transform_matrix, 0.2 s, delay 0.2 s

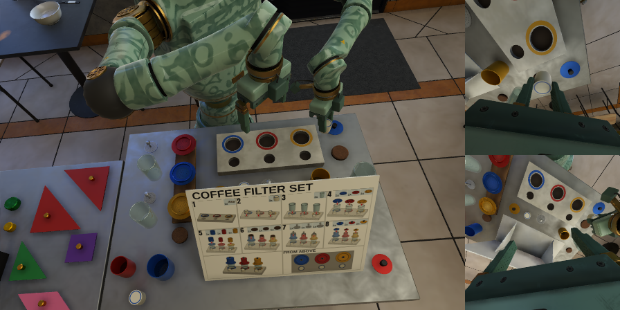R 441 -183 321, 0 0 -100, 0 100 0, 110. L 500 28 123, 19 4 -98, -19 98 0, 34. Base. Camera 730 -496 838, -43 30 -85, 69 72 -9
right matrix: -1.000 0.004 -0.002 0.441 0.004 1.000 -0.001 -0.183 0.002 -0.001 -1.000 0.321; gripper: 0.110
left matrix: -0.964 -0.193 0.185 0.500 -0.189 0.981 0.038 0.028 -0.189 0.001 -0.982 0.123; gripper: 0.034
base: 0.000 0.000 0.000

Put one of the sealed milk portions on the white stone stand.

right matrix: -1.000 0.004 -0.002 0.439 0.004 1.000 -0.002 -0.192 0.002 -0.002 -1.000 0.315
left matrix: -0.964 -0.193 0.185 0.500 -0.189 0.981 0.038 0.018 -0.189 0.001 -0.982 0.123; gripper: 0.028
